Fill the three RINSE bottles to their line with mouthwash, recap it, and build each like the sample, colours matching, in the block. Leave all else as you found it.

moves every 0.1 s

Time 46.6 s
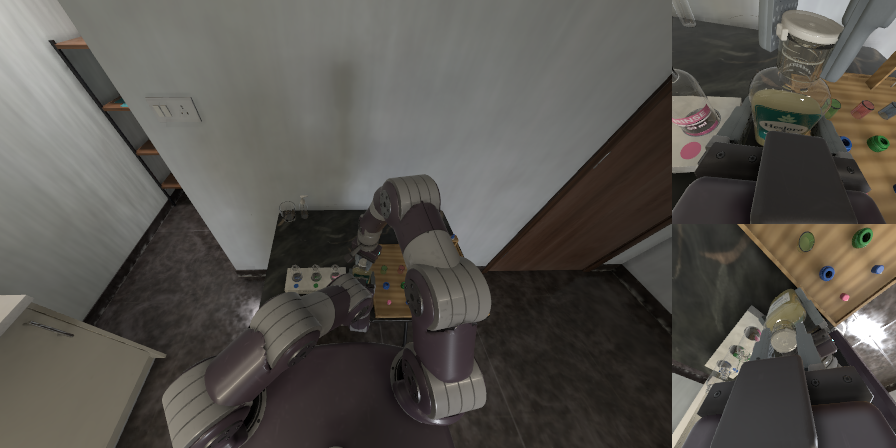C549 R528685360500600499587500450034e535569324 L528707364514535593599501485080e508620300 E494549

R500502499501445500500
R500502499501445499500
R499502499501445499500
R500502499501445500500
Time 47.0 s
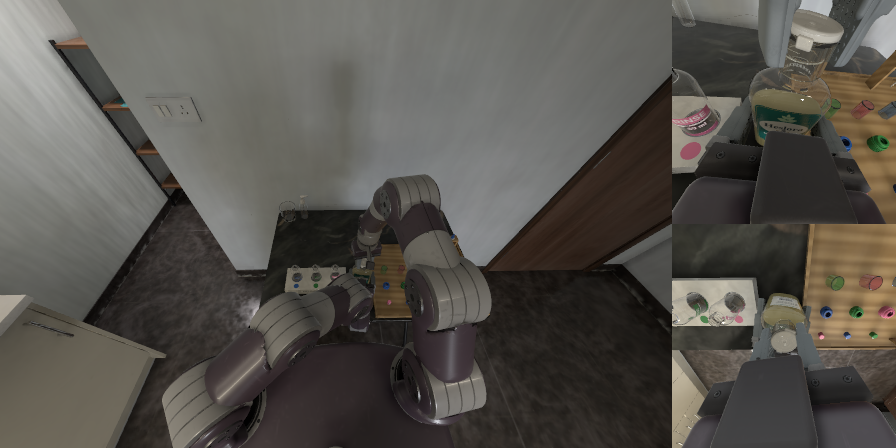C549 R528685360500600499596500530034e535569324 L528707364514535593599501485080e508620300 E494549

R500502499501445500500
R500502499501445499500
R500502499501445499500 L500498499500500499500
R500502499501444500500
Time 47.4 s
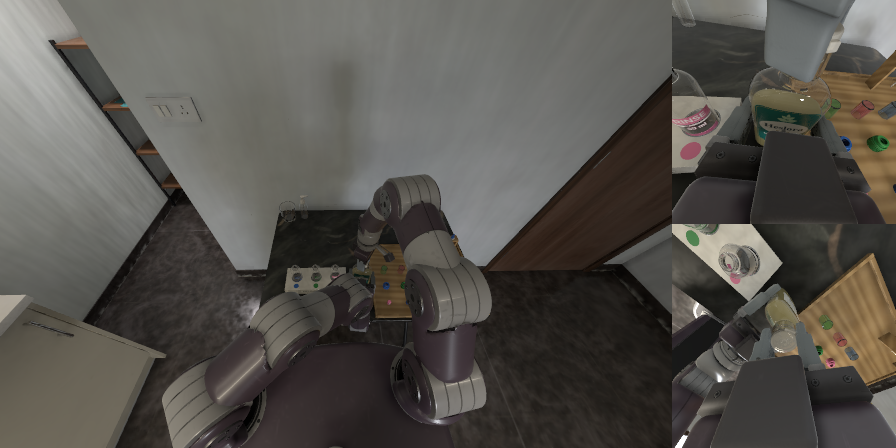C549 R528685360500600499544501590034e535569324 L528707364514535593599501485080e508620300 E494549

R500502499501444500500
R500502499501445499500
R500502499501445499500
R500502499501445500500
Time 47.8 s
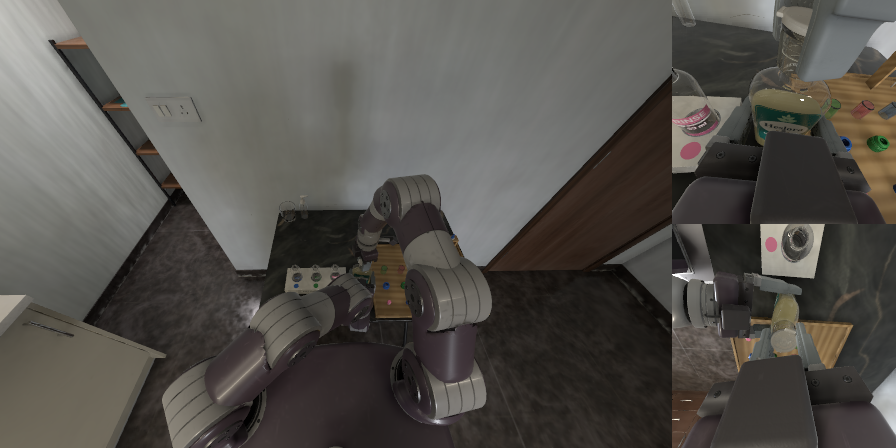C549 R528685360500600499463501593034e535569324 L528707364514535593599501485080e508620300 E494549

R500502499501445500500
R500502499501445500500
R500502499501445500500
R500502499501449500500
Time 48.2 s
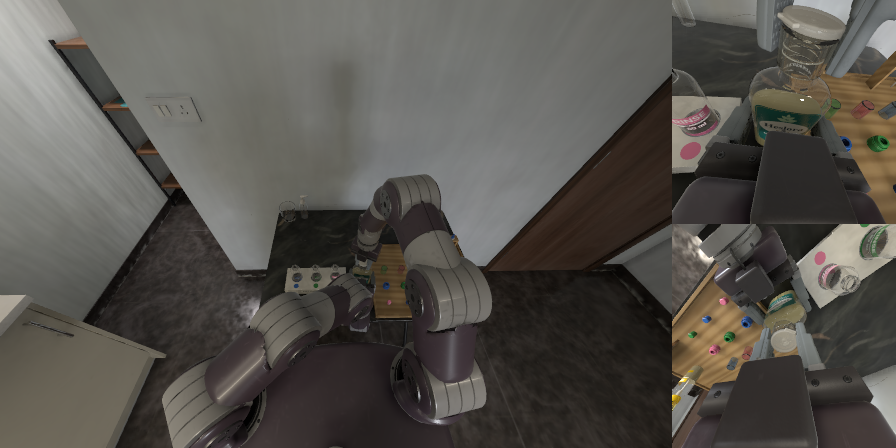C549 R529685360500600499407501537034e535569324 L528707364514535592599501485080e508620300 E494549

R499502499501468500500
R499502499501488500516
hold
hold
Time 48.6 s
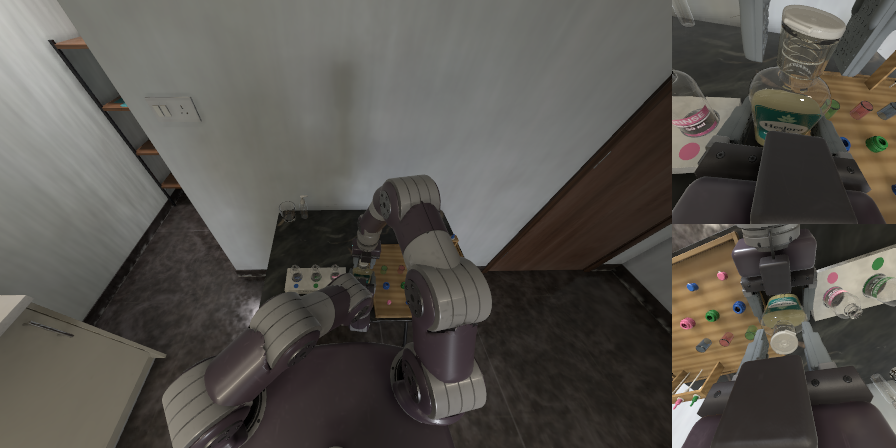C549 R528685359500600499400500509050e534569324 L528707364514535592599500485080e508620300 E494549

hold
R499498498501503500500
R499499498501522500500
R499499499500543501500
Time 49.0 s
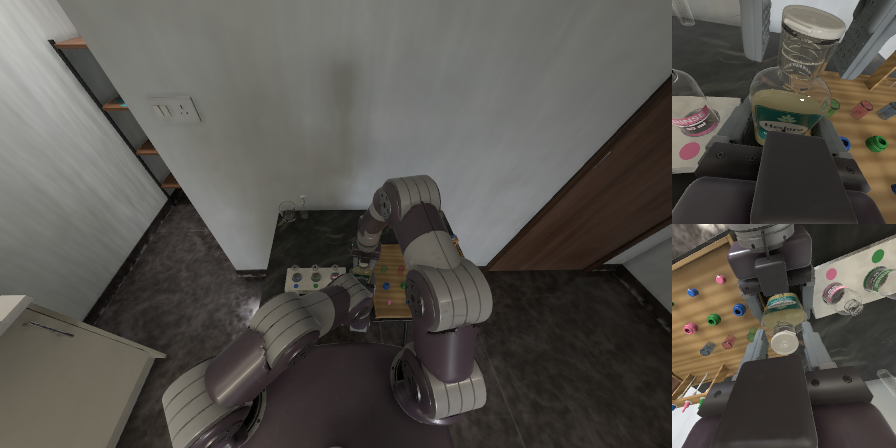C549 R528685359500600500403500522050e534569323 L528707364514535592599500485080e508620300 E494549

R500499499500553501500 L499499499
R500499499500554500500
R499499499500554500500
R499499499500555500500
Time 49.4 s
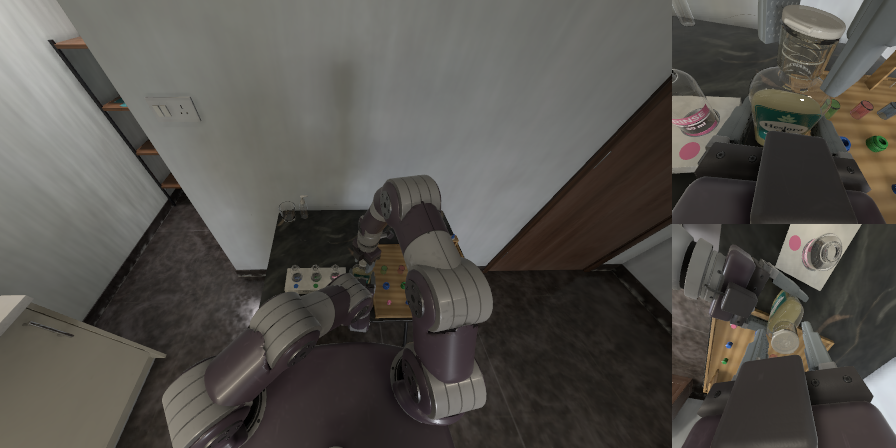C549 R528685359500600500449500586050e535569323 L528707364514535592599500485080e508620300 E494549

R499499499499555500500
R499499499499554501500
R499499499500554500500
R499499499500554500500
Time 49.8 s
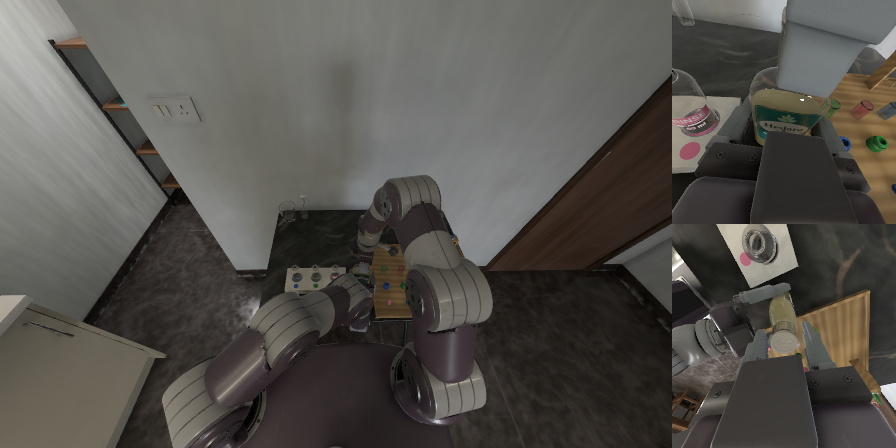C549 R528685359500600500528500596050e534569323 L528707364514535592599500485080e508620300 E494549

R499499499500554500500
R499499499500554500500
R499499499500555500500
R499499499500555501500
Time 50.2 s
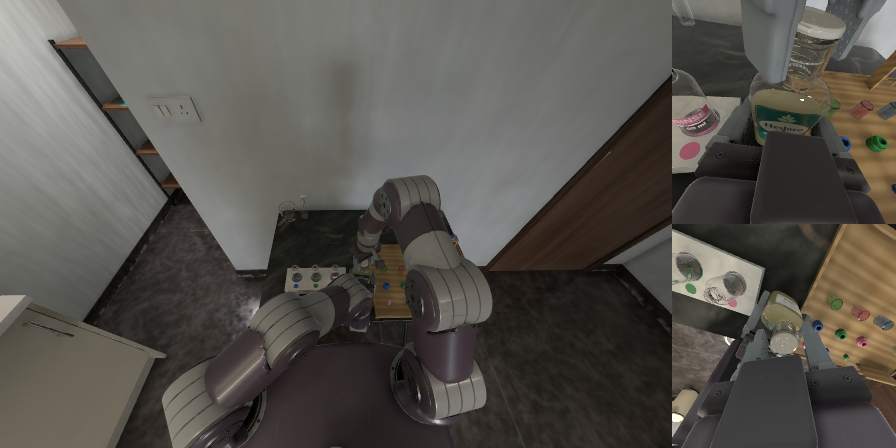C549 R528685359500600500584500553050e534569323 L528707364514535592599500485080e508620300 E494549

R500499498500554501500
R500499498500550500460
R499499499500531500460
R499499499500511500465
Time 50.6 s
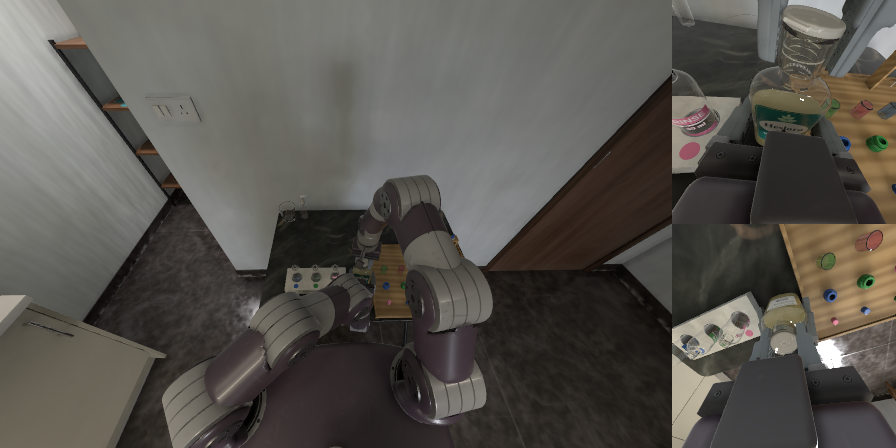C549 R528685359500600500598500479034e534569323 L528707364514535592599500485080e508620300 E494549

hold
R499499499500496500500
R499499499500477500500
R499499499500457500500
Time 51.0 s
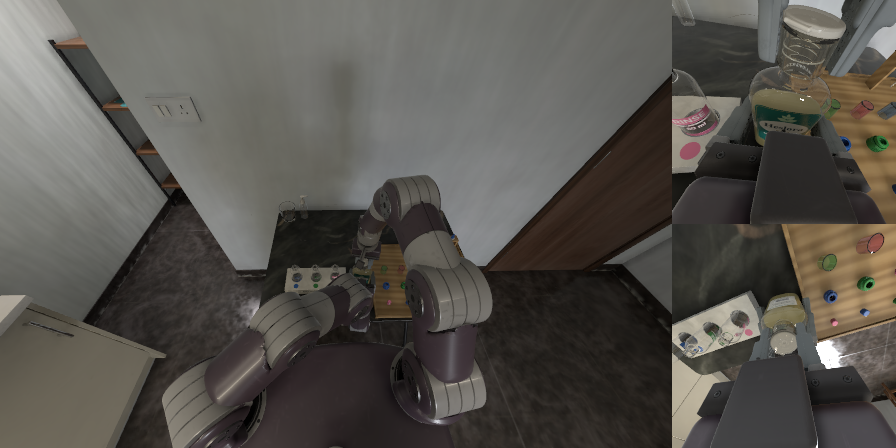C549 R528685359500600500600500491034e534569323 L528707364514535592599500485080e508620300 E494549

R499499499500448500500
R499499499501446500500
R499499499501446499500
R499499499501446499500
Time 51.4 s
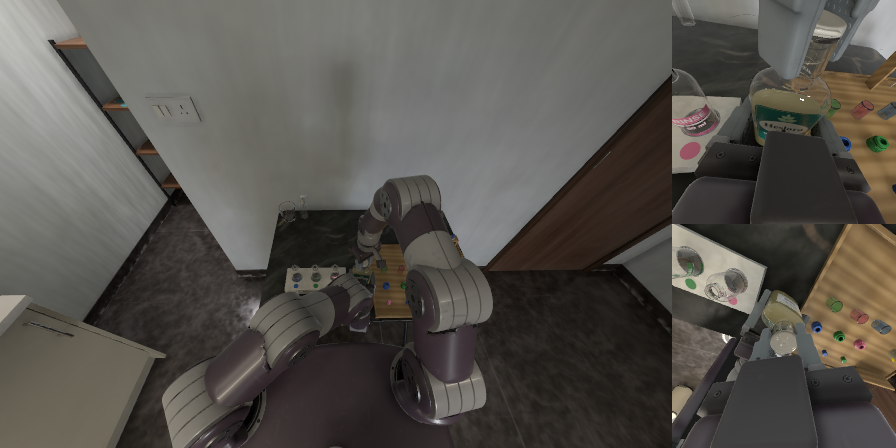C549 R528685359500600500576500565034e535569323 L528707364514535593599500485080e508620300 E494549

R499499499500446500500
R500499499500446500500
R500499499501446499500
R499499499501446499500
